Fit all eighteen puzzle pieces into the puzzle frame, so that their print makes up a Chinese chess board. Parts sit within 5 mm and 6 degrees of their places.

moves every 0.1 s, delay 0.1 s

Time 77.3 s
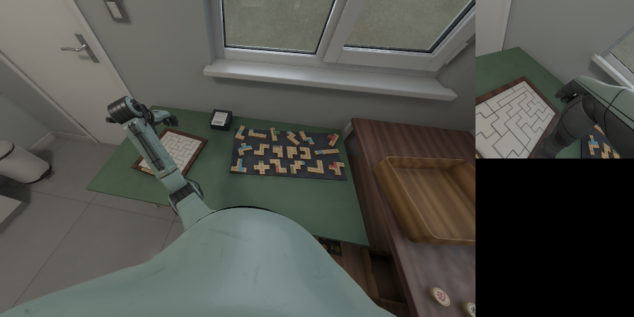C555 R415635380500600500513500599115t519487648i527625649m505626650r484626645e457634299

hold
B500500497
B500500490
B500500480
R501500501 B500500470
R502500501 B500500460
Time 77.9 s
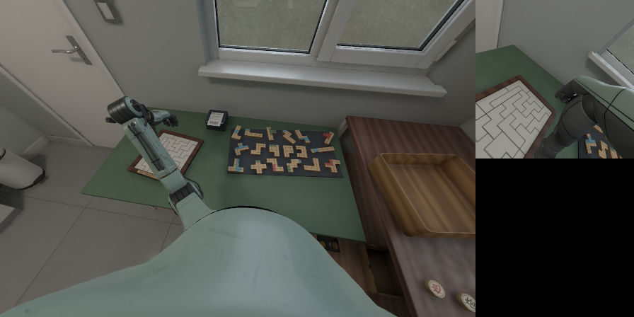C555 R415635380500600500513500599115t519487648i527625649m505626650r484626645e457634299

B500500453
B500500447
B500500442
R501500500 B500500439
B500500437
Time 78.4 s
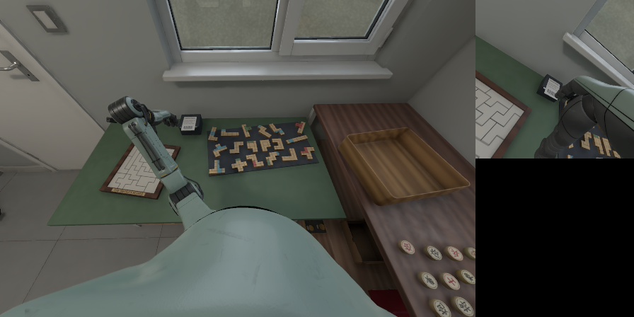C555 R415635380500600500513500599115t519487648i527625649m505626650r484626645e456634298

B500500437
B500500439
B500500442
B500500447
B500500453
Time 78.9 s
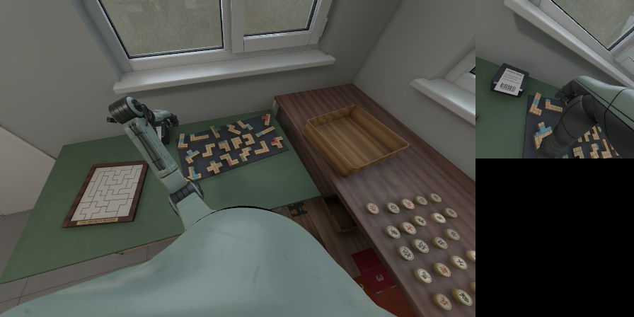C555 R416635380500600500513500599115t519487648i527625649m505626650r484626645e456634298

B500500460
B500500468
R499499499 B500500478
B500500488
R498500499 B503500496
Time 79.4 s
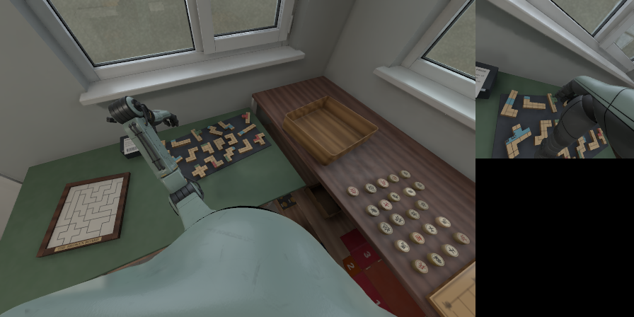C555 R415635380500600500513500599115t519487648i527625649m505626650r484626645e457634299

B514500500
B528500501
B539500501
B542500501
B539500500
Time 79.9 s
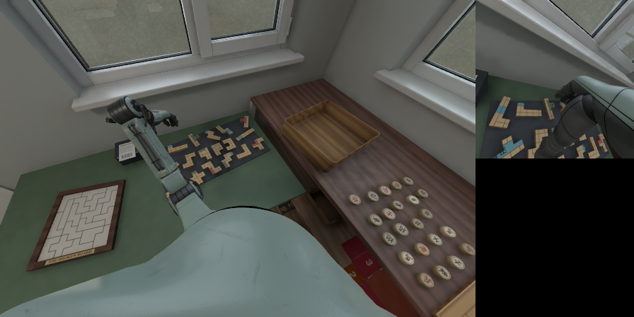C555 R415635380500600500513500599115t519487648i527625649m505626650r484626645e457634296

B529500500
B514500500
B502500504
B499500512
B499500523
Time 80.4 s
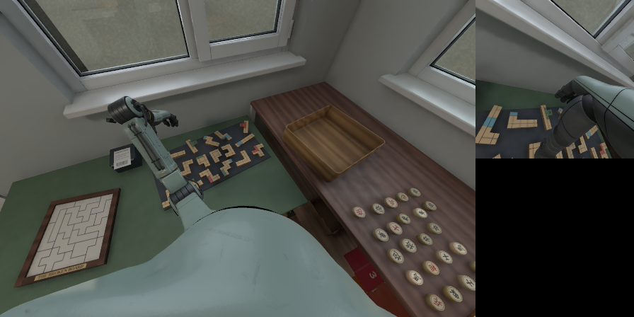C555 R415635380500600500513500599115t519487648i527625649m505626650r484626645e458634300

R499501501 B500500533
R499501501 B500500542
B500500549
R499499498 B500500555
B500500559
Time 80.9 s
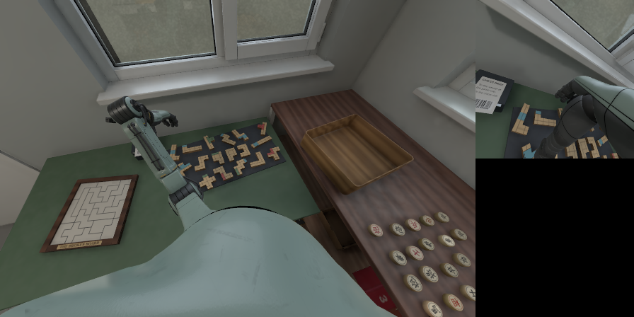C555 R415635380500600500513500599115t519487648i527625649m505626650r484626645e459633300

B500500562
B500500563
B500500562
B500500560
B500500556
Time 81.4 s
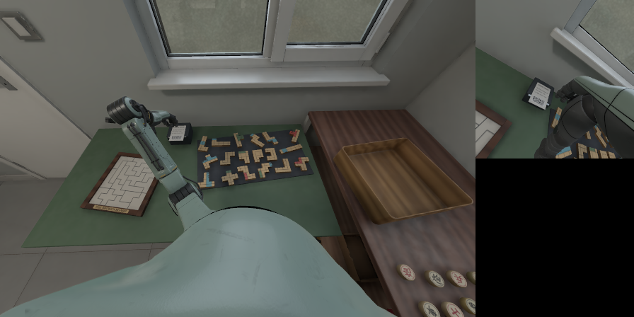C555 R415635380500600500513500599115t519487648i527625649m505626650r484626645e459634300

B500500551
B500500543
B500500535
B500500526
R501500501 B500500517
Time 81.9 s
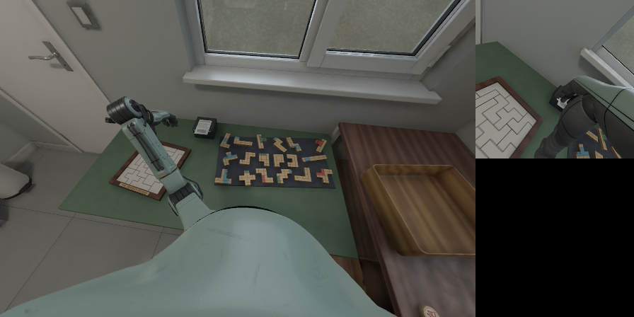C555 R415635380500600500513500599115t519487648i527625649m505626650r484626645e457634299

R502500501
hold
hold
hold
hold
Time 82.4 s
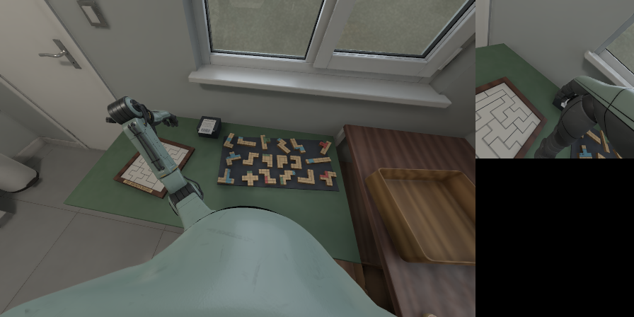C555 R415635380500600500513500599115t519487648i527625649m505626650r484626645e457634299

hold
Ri499500500m500492500r500498500
Ri496500500m500469494r500477500
Ri494500499m501440472r501439484
Ri494500499m502439447r502427449
Rm502462453r502451438
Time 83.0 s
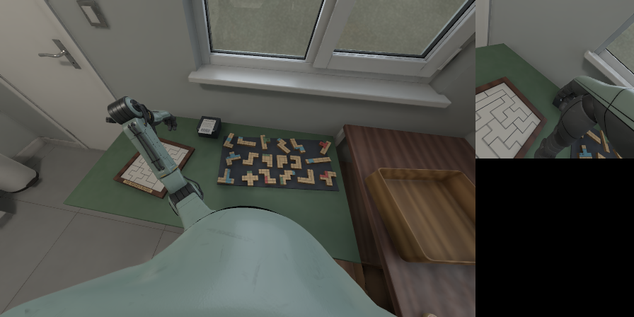C555 R415635380500600500513500599095t519487648i522624649m506577633r484581639e457634299

Rr502483453
Rm501497492r501498484
Rm501499493r501500494
hold
hold
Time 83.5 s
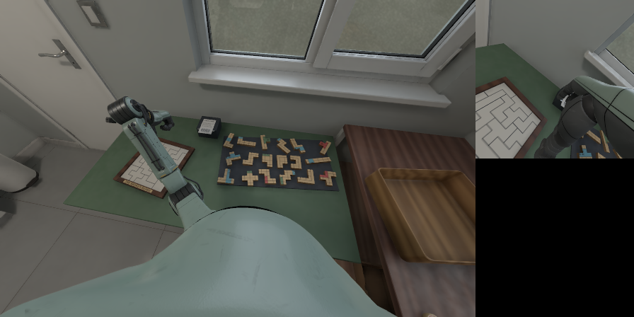C555 R415635380500600500513500599083t519487647i520625648m508553591r487548580e457634299

hold
hold
R502501500t500503501i499491502
R506502500500502500500t500506501i499487502
R516503499500504500500t500509501i500485501
R527504499500507500500t500510500i500488500
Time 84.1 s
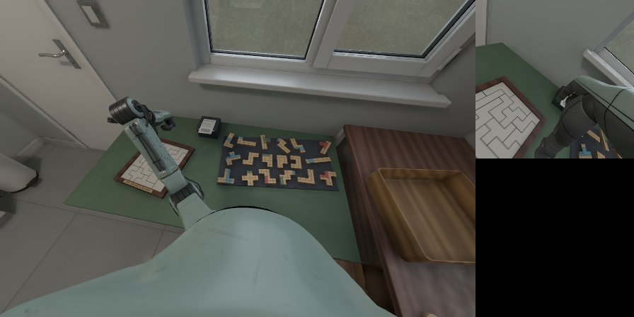C555 R417635380500600500515500599073t520491649i519614650m508553590r487548580e458634299

R539507499500510500500t500510500i500490500
R549508499500513500500t500510500i500490500
R555510498500514500500t500511500i500489500
R558511498500515500500t500511500i500489500
R559512498500515500500t500511500i500489500
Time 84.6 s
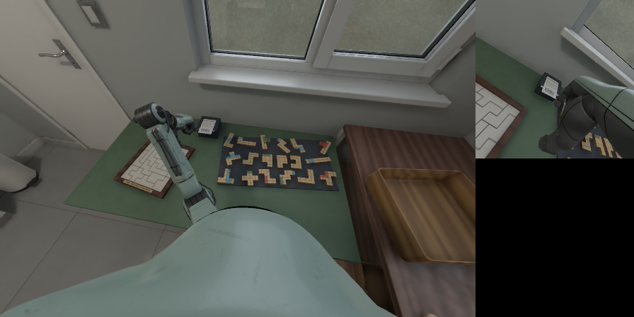C555 R445640379499600501539500592045t520509649i519595650m508553590r487548580e471643296

R559514498500515499500t499511500i500489500
R558515498500515499500t500511500i500495500
R558516498500515499500t500510500i500495500
R558517499500516499500t500510500i500497500
R558518499499516499500t500504499i501492499m500500499r500500499
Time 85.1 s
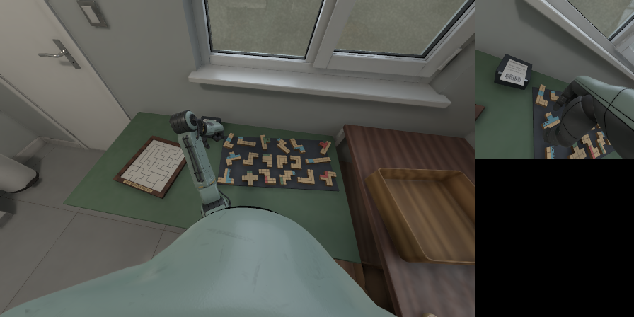C555 R474648378499600501561499579026t519524649i520585650m508552589r487548580e482649293

R558518498499515499500t500499500i500499500m499500500r499500500
R558518498500515499500t500501500i500499500
R558518498500515499500t500503500i500498500m500500501
R558519498499515499500t501514497i502486497m500500497r500500498
R558519499499515499500t500502500i500501500m500500501r501500500
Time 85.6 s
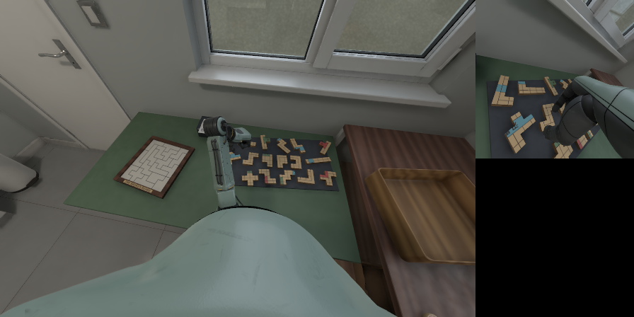C555 R506658377499600500581500558019t519528648i520581650m508552589r486548580e495653289

R558519499500515499500m500500501
R558518498500515499500
R558517498500515499500
R558517499501515499500
R558516499501515499500
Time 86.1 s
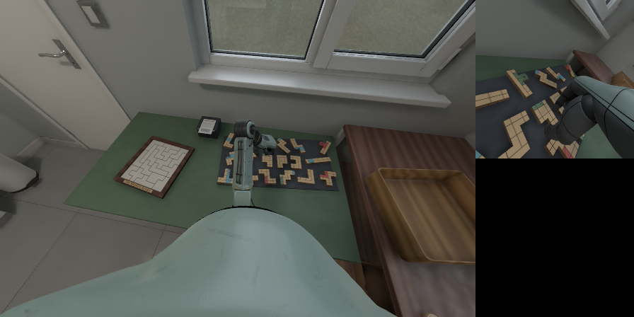C555 R542669376499600500595501530018t519530648i520582650m508552590r487548579e508654288

R557515499500515499500
R557514499500515499500
R558512499500515499500
R557511499500515499500
R551510499501514499500
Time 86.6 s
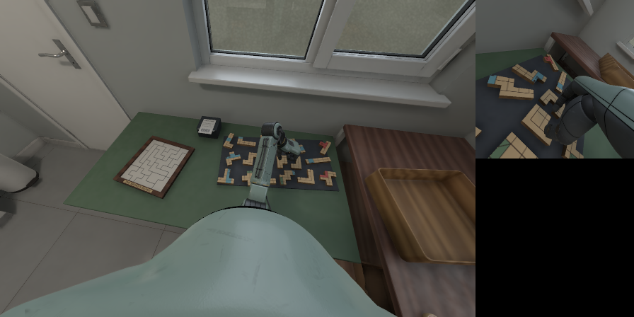C555 R570676375499600499600501504018t519530648i520582650m508552590r487548579e517651292

R543508499501511499500
R531505500500508499500
R519504500500505499500
R509503501
R502502501
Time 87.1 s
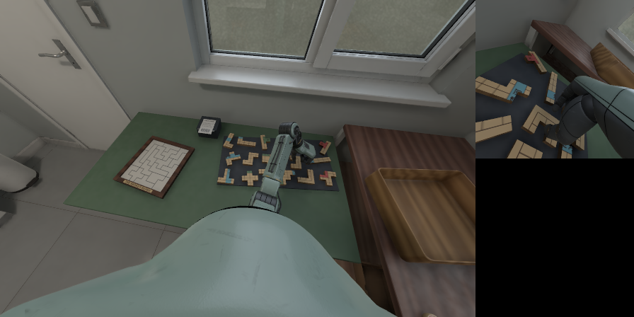C555 R589680374500600500599500488019t519530648i520582650m508552590r487548579e526646297

hold
hold
hold
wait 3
R499500501
R499500501500501500500
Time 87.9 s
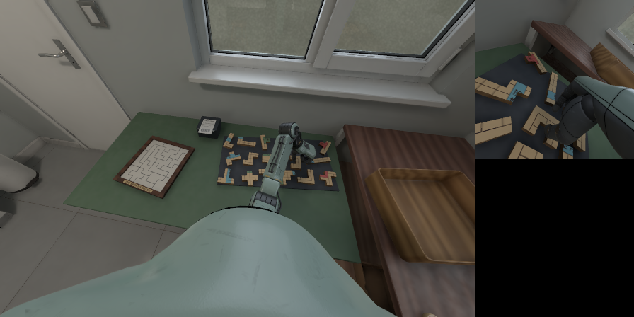C555 R589681375500600500599500488019t519530648i520582650m508552590r487548579e526646297

hold
hold
R501503501
R501507502
R501510502
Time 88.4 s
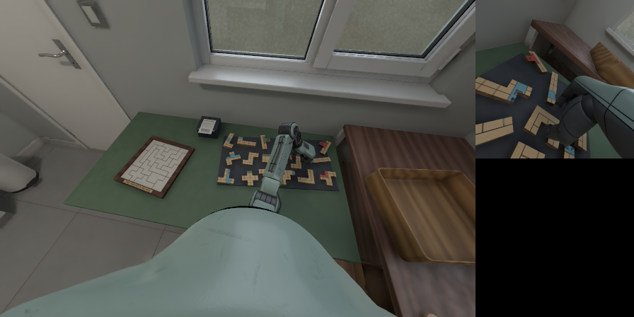C555 R589682375500600500599500487019t519530648i520582650m508552590r487548579e526645298

R500511501
R500510500
R500506499
hold
R500501500
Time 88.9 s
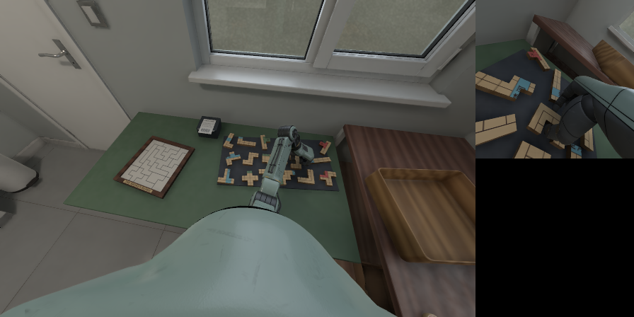C555 R589686375500600500599500487019t519530649i520582650m508552590r487548579e526646297

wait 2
Rt500502500i499499500
Rt500505500i500496500
hold
Rt500504500i500496500
Rt500504500i500496500
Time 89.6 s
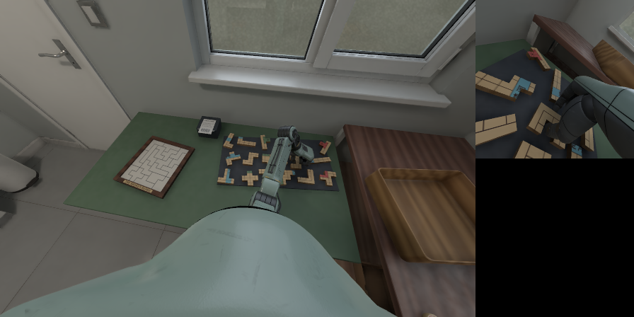C555 R589686376500600500599500487013t519534649i520580650m508552590r487548579e526646297

Rt500503499i500496499
Rt501511497i502488497m500500497r500500497
Rt502519494i503481494m500499496r500500496
Rt502521493i503480493
Rt502522493i503479493m500500496r500500497
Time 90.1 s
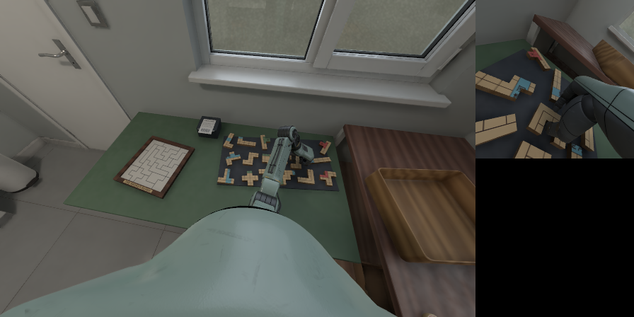C555 R589686376500600500599500487010t520536648i521577650m508552587r487548576e526646297

Rm500500496r500500497
Rm500500496r500500497
Rm500500496r500500497
R500499500m500500496r500501497
R500494500
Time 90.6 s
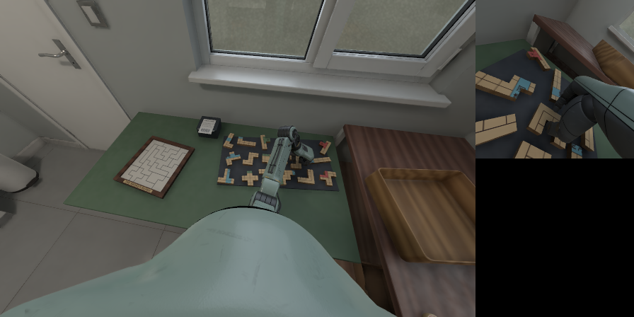C555 R589686375500600500599500487009t519536648i521577650m508552581r487548572e526646297

R499487500m500501497r500501497
R499480500500499500500
R498476500
R491479500500497501500m500501498r499502499
R481485499500494501500
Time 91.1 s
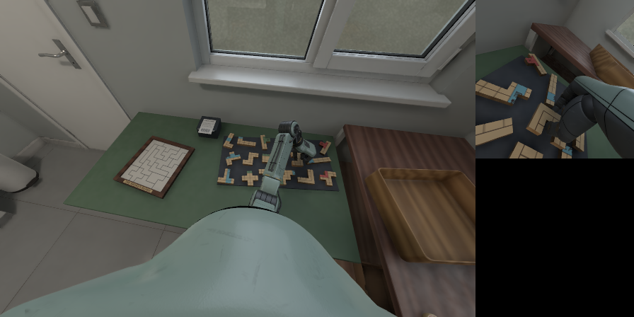C555 R588677376500600500599500489010t519536648i521577650m508553577r487550568e526645298

R468493498499489500500
R457497497499485500500
R448500497500482500500
R442500496500480500500
R440501496500479500500
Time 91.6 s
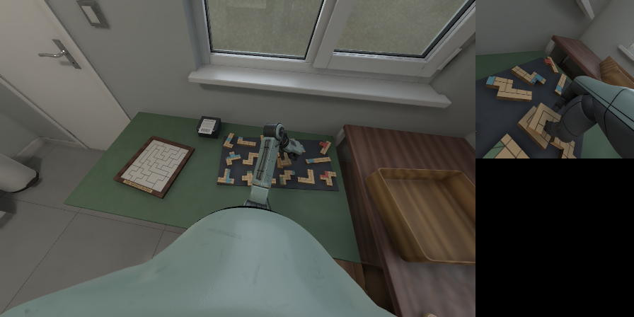C555 R566674374500600500599500515010t519536648i521577650m508554576r486552568e517651291

R440501497500479501500
R441501497500479501500
R441500497500479501500
R440500496499479501500
R439500496499479501500
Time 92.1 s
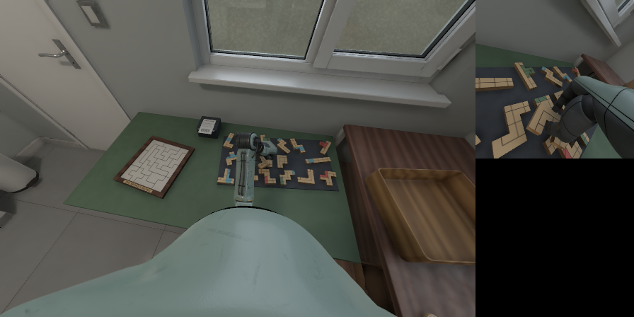C555 R533674372501600500585499553010t519536648i521577650m508554576r486552568e506658278

R439501497500479501500
R440501497500479501500
R440500497500479501500
R441500497500479501500
R440501497500479501500
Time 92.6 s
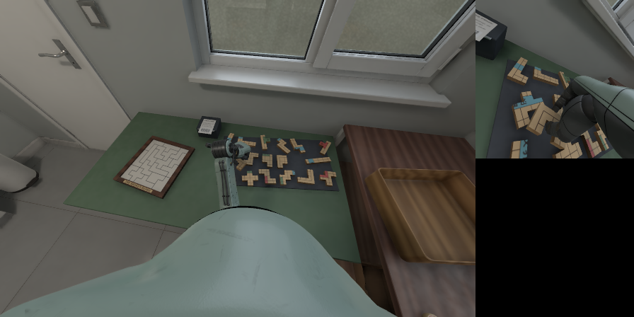C555 R500674370501600500558499582010t519536648i521577650m508554576r486552568e499660270

R440500497500479501500
R439500497500479502500
R439500497500479502500
R440500497500479501500
R440500497500479501500
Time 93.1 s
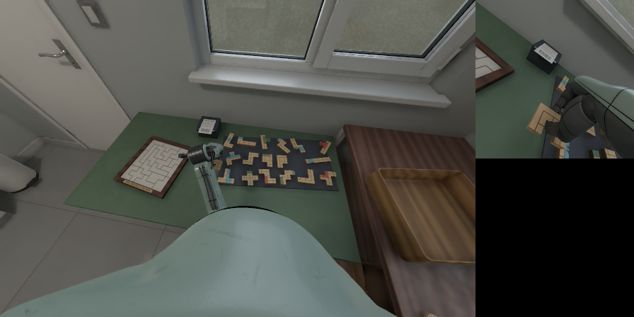C555 R464674368501600501517499598010t519536648i521577650m508554576r486552568e492660269

R439500497500479501500
R439500498500479501500
R439500498499479501500
R440500497499479501500
R440500497500479502500
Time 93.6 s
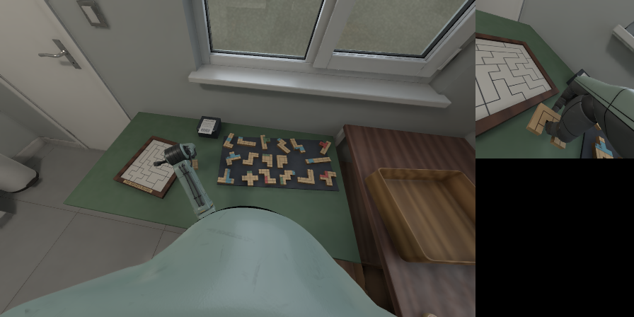C555 R430675366501600500478500597010t519536648i521577650m508554576r486552568e483657274

R440500497500479502500
R439499497500479501500
R439499498500479501500
R439500498500479502500
R440500497500479502500
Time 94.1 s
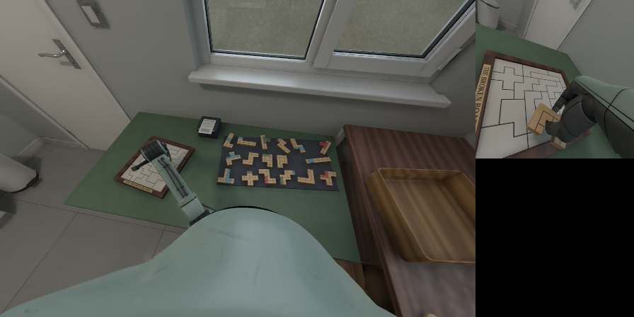C555 R401675364501600500445500583010t519536648i521577650m508554576r486552568e473652280

R440500497500479501500
R440500497500479501500
R442502497500480502500
R445503498500481502500
R450503498500483502500
